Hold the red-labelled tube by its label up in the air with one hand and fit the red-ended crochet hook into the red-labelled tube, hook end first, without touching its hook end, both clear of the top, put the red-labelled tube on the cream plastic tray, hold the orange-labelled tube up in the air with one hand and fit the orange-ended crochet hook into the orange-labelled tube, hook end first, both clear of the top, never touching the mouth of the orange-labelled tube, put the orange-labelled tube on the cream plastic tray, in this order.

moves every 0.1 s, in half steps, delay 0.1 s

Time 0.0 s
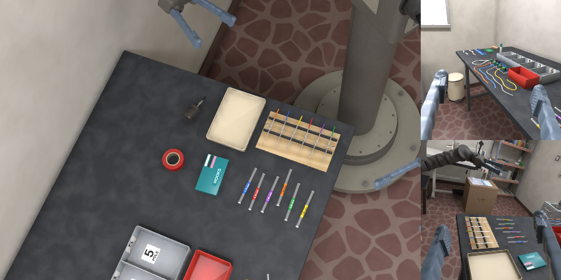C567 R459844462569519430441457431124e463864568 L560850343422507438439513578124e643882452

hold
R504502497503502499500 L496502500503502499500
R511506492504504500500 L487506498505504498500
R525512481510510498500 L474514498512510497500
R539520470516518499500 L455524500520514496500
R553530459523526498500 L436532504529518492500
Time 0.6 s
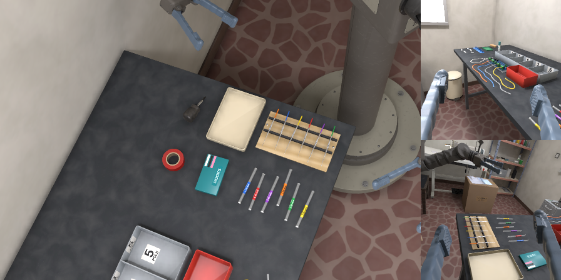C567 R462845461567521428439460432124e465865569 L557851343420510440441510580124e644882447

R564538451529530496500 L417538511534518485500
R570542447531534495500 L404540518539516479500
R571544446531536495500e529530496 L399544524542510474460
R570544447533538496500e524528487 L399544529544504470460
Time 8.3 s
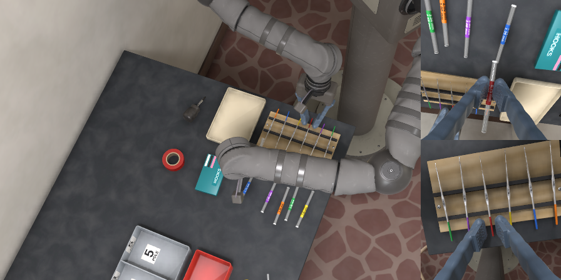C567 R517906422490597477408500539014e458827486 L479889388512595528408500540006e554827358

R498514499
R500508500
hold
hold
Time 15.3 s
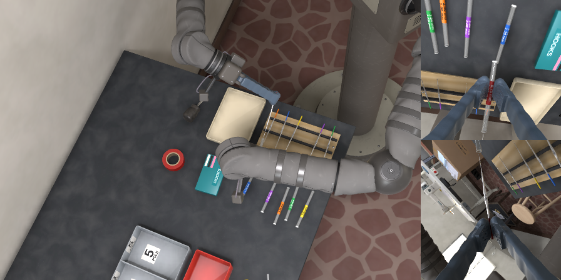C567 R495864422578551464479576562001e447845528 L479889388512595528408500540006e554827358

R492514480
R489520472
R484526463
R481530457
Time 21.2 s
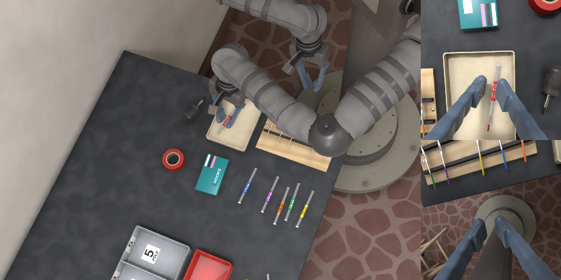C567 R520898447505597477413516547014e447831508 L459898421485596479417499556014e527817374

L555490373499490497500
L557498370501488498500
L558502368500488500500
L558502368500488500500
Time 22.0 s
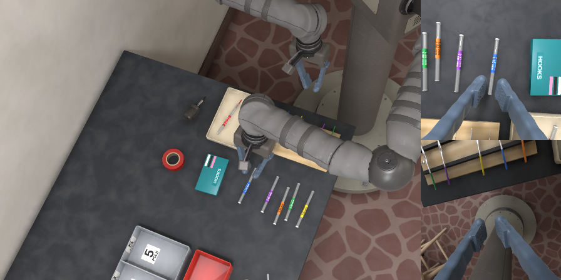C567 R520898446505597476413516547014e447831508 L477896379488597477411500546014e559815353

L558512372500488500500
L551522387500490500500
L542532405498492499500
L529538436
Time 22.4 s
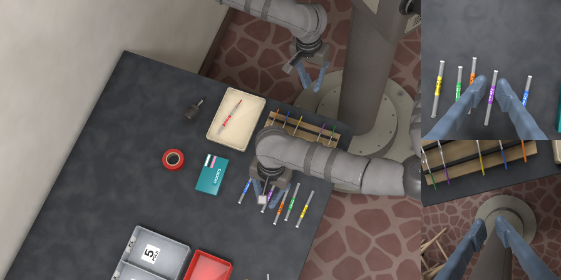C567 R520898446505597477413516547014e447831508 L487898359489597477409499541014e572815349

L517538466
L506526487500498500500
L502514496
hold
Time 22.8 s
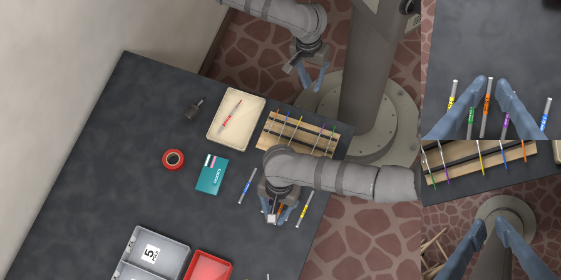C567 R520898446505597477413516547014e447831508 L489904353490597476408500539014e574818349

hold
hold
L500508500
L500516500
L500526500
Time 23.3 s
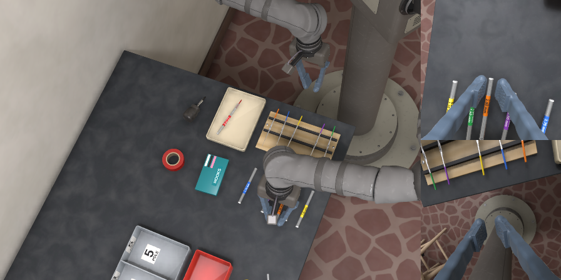C567 R520898446505597477413516547014e447831508 L489905353490597476408500539014e574818349

L500530500
L500528500
L497520501
L497512501
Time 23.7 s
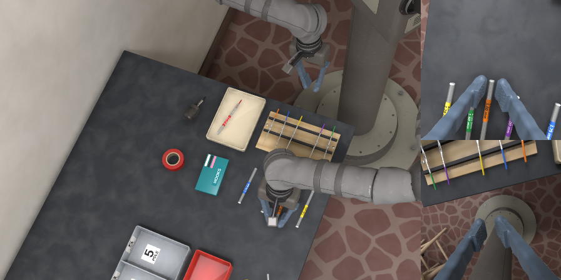C567 R520898446505597477413516547014e447831508 L489909353490597476408500539014e573820350

hold
L500506500500500500493
hold
hold
hold
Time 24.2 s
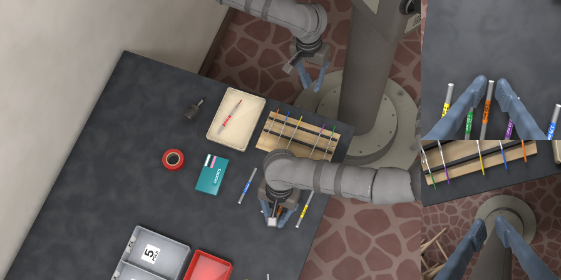C567 R520898446505597477413516547014e447831508 L489909353490597476408500539006e573821350

hold
L500504500500500500497
hold
hold
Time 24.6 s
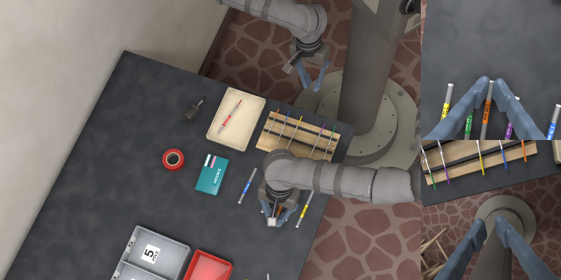C567 R520898446505597477413516547014e447831508 L489909353490597476408500539005e573821350

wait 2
R490500493499498502500 L500494500
R478500487500498504500 L501480503
R457500475500498509500 L498458508505500498500
R438500463501496512500 L494440517512500495500e493464496
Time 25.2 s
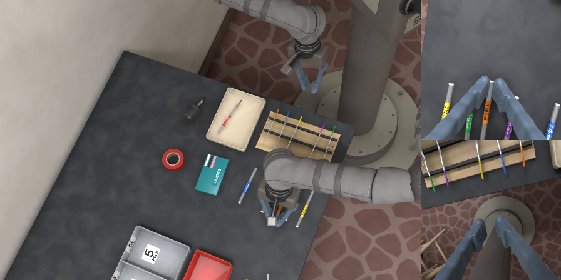C567 R517898445503597476412514546014e446829508 L489907353490597477408500539005e573819349

R415502450501496516500 L488440534523500489500
R399504442499494520500 L483450549532500484500
R399508442499496520500 L480464559540498482500
R410512447500496518500 L478472563543498481500
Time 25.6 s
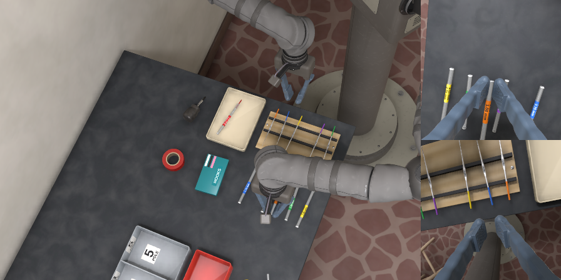C567 R503899436495597477410506543014e445824508 L487898360497600491408500539005e569815350

R436516462500498513500 L477478565545498482500
R460518476 L477478565544500483500
R481514489 L480480559541500484500
R491510496 L482482551536500486500
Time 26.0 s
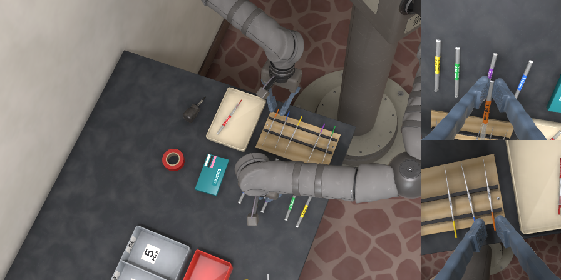C567 R494901431490597477409500542014e446823507 L483894370507599516408500538005e561815352

R496504498499498502500 L485488540526500488500
L490492526517500493500
L495496515511500496500
hold
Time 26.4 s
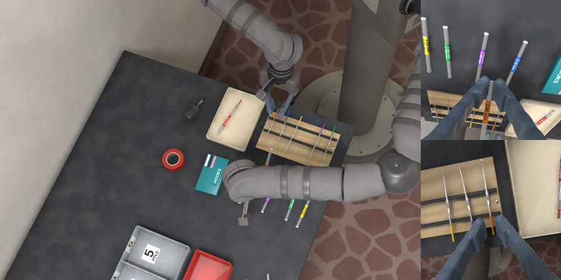C567 R494902431489597477409500542014e446823507 L481893375512595528408500538005e556816355

hold
hold
R499506502500502500500
R499512502
R499524502
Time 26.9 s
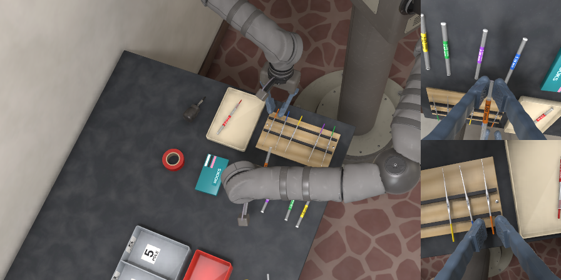C567 R494902431489597477409500542014e446824507 L481893376512595529408500538005e556816355

R500530500
R500530500
R500524500
R500516500
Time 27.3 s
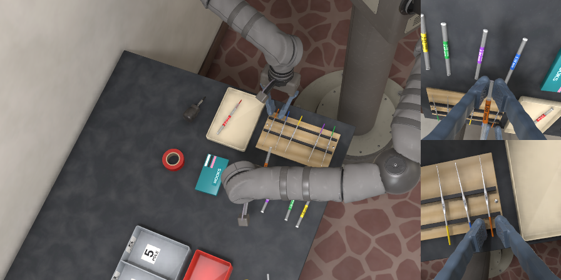C567 R494906431489597477409500542014e446827507 L481893376512595529408500538005e556816355

R500508500
R500504500500500500486
hold
hold
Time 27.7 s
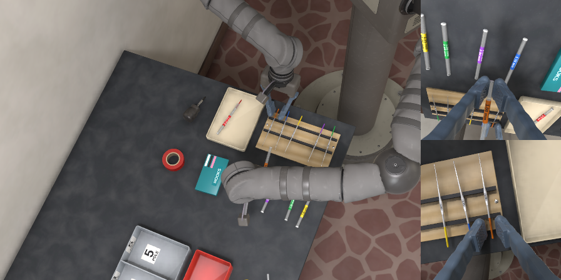C567 R494907431489597476409500542013e446827507 L481893376512595529408500538005e556816355

hold
R500500500
R500490500
R500476500
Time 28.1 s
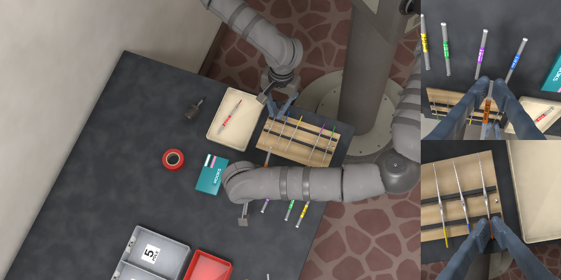C567 R494908431489597477409500542001e446827507 L481893376512595529408500538005e556816355

R501450498501502494500
R502432496500504487500
R504426491502506474500
R510432489501508462500
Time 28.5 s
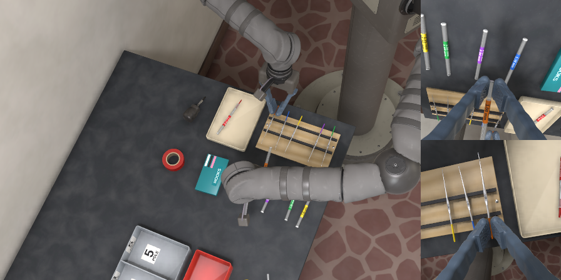C567 R494898430494597477410505544001e445823509 L481893376512595529408500538005e556816355

R511440486501510456500
R511446486500510453500
R511450486501512452500
R510450485499512451500
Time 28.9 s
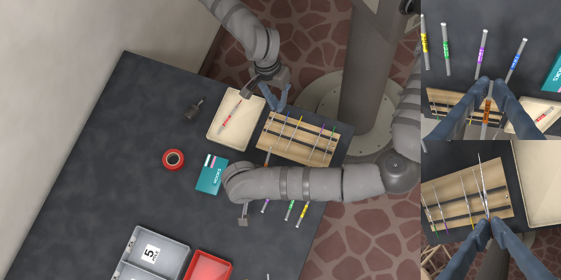C567 R496889428517596478417526549001e443825515 L481893376512595529408500538005e556816355

R510452485499512451500
R511450483499510453500
R511452483500510453500
R511450483500510453500
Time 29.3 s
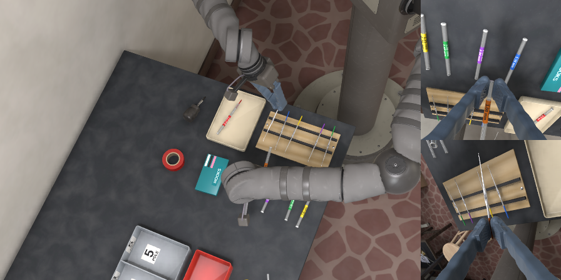C567 R498881425541588476430547554001e443830519 L481893376512595529408500538005e556816355

R510450485501512452500
R510450485501512452500
R510450485499512451500
R510450485501512452500
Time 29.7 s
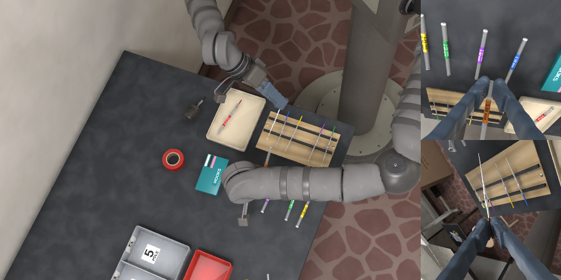C567 R499873423561575474449563559001e444836521 L481893376512595529408500538005e556816355

R508450484500510453500
R506452483500510455500
R504462482500508460500
R501472480500508469500
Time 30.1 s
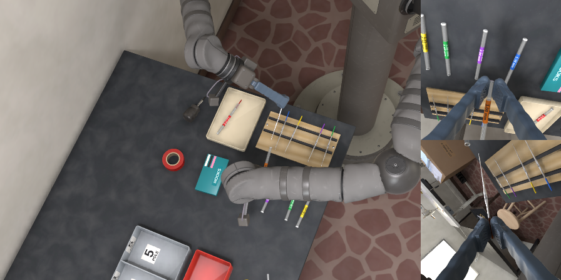C567 R500865420576557470469573562001e446842522 L481893376512595529408500538005e556816355

R499488479500506478500
R497498479
R496504485
hold
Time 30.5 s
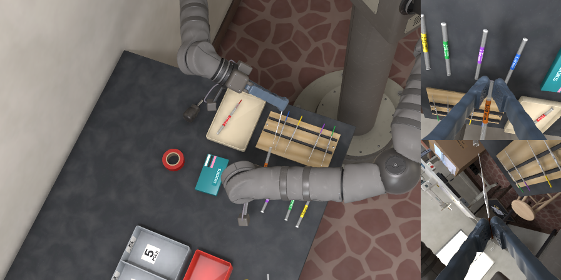C567 R500864417581550468478575562001e448844520 L481893376512595529408500538005e556816355

hold
hold
R493508505499502502500
R488516507
R482524496499502502500
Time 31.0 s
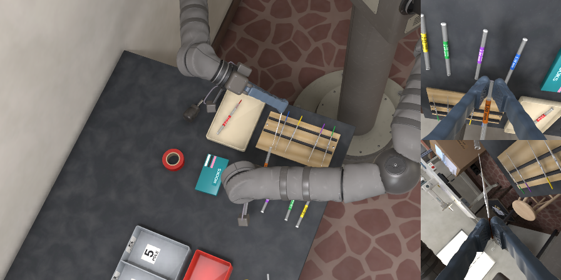C567 R499864417580550468478575562001e448845521 L481893376512595529408500538005e556816355

R479528479
R482528469
R484524468
R491516478
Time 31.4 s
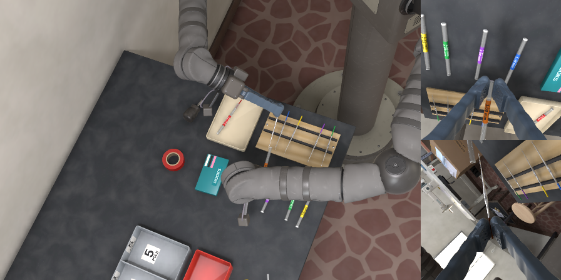C567 R496869414580550467478575562001e449845518 L481893376512595529408500538005e556816355

hold
hold
hold
hold
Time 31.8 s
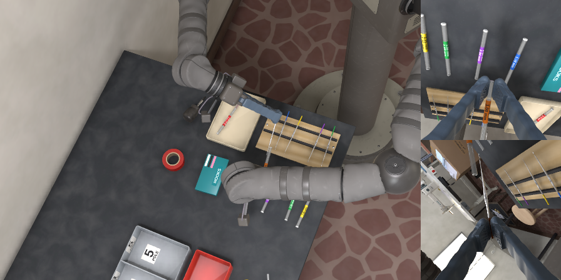C567 R496870412580550467478575562001e449845516 L481893376512595529408500538005e556816355

R504494511
R508486520
R512478530
R516472535
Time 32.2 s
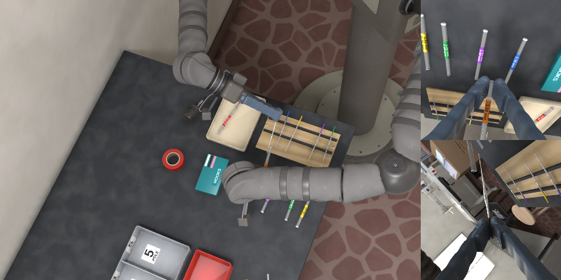C567 R497868414580551467478575562001e449845519 L481893376512595529408500538005e556816355

R517472524
R518472509
hold
R506490496
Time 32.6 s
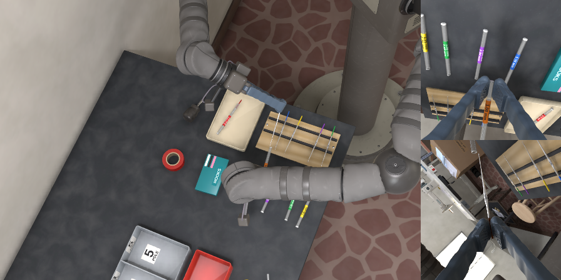C567 R499864417580551467478575562001e448844521 L481893376512595529408500538005e556816355

R501496498
hold
hold
hold
hold
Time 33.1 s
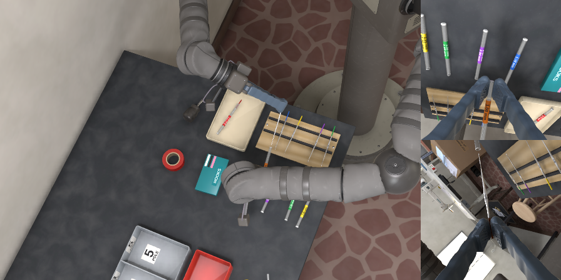C567 R499864417580550467478575562001e448844521 L481893376512595529408500538005e556816355

R499502497
hold
R498504495
R497506492
R495508488
R492514480
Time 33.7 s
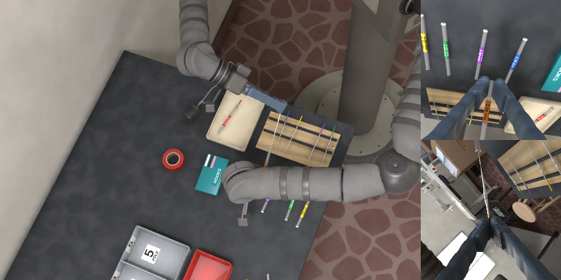C567 R499864416580550467478575562001e448844520 L481893376512595529408500538005e556816355

R489518472
R484526463
R481530457
R481534453
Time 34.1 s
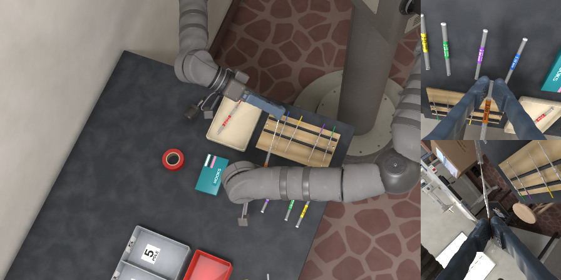C567 R497867411580550467478575562001e450844515 L481893376512595529408500538005e556816355

R479536452
R481534453
R482532455
R486526464
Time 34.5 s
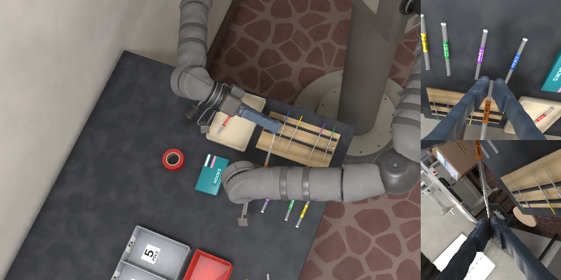C567 R494873404580550467478575562001e452844507 L481893376512595529408500538005e556816355

R490518475
R494510486
R496504494500500500510
R499502497500500500508
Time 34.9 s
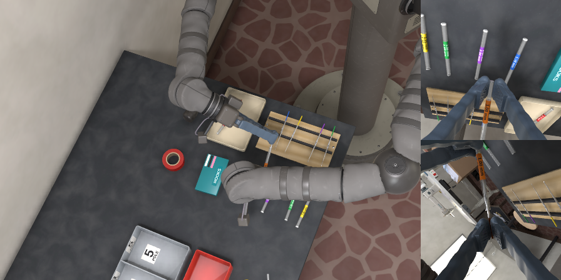C567 R492876400580550467478575562001e454843503 L481893376512595529408500538005e556816355

hold
hold
R500500500
hold
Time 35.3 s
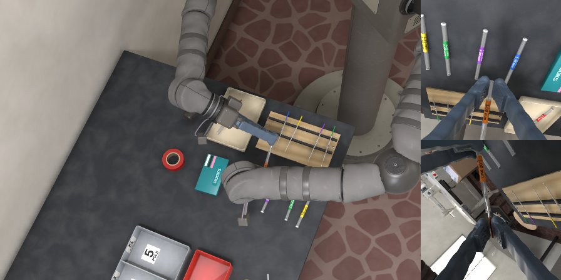C567 R492876399580550467478575562014e454843503 L481893376512595529408500538005e556816355

hold
hold
R503494508
R506488519
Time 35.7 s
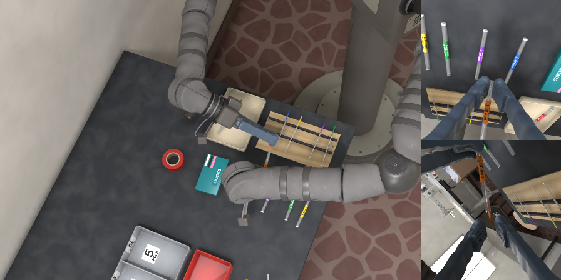C567 R492876400580550467478575562014e454843503 L481893376512595529408500538005e556816355

R508482539
R507480559 L499500502
R501482585 L496500509495500502500
R495486606 L490500520491502505500
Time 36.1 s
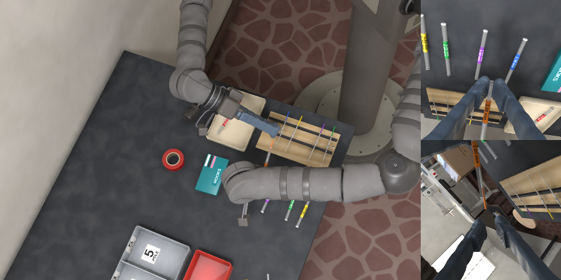C567 R493873408580551467478575562014e450844512 L481893376512595529408500538005e556816355

R488492621 L481500540485506508500
R483496627e482512623 L471502559479510512500
R480498628 L462502582472512515500
R479500630 L455504596466514519500
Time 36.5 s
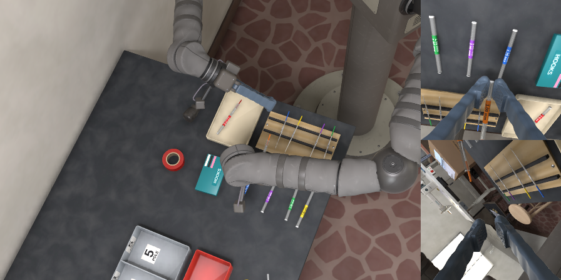C567 R491872428579551466478575562014e447846532 L477893384507598518409499542005e553816356

R480500628 L450502607464516520500
R481500626 L447504610463518522500
R483500612 L446506611463518522500
R484500597 L447516608463518522500
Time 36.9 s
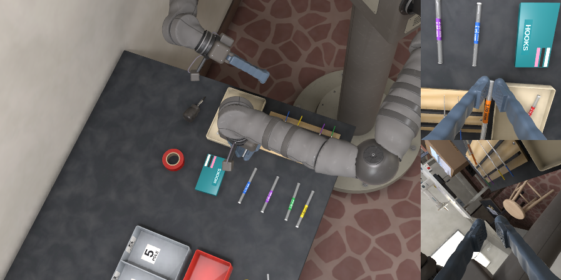C567 R487872448580550466478575562014e446845552 L469894401497600496414499551005e542815362

R487500572 L454536595466514519500
R492500552 L465556576472512515500
L478564549483508512500
R498500513 L488558525
